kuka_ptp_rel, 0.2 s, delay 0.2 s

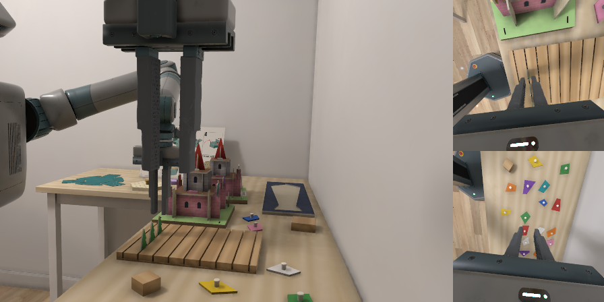R joints 140 57 -125 91 -65 98 -46, 561 -458 288, 0 0 -100, 96 -27 0, 30. L joints 114 23 -112 119 104 -70 -13, 484 58 87, 0 0 -100, 98 -22 0, 18. Torso joints 590. Base. Camera 600 -832 340, 6 99 -11, 100 -6 3

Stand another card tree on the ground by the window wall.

L: PTP_REL {A1 -1.17, A2 -0.10, A3 -0.67, A4 0.25, A5 -1.65, A6 0.63, A7 0.71}
